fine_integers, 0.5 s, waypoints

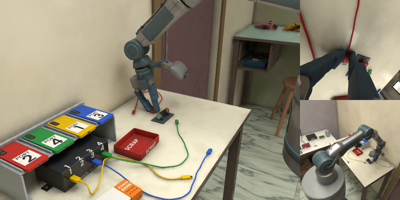R 623 163 11, -27 -10 -96, -90 -33 29, 14. Camera -64 947 526, 61 -67 -41, -74 -67 -1
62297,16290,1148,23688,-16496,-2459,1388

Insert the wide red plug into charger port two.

61751,20402,17974,23635,-16583,-2530,838
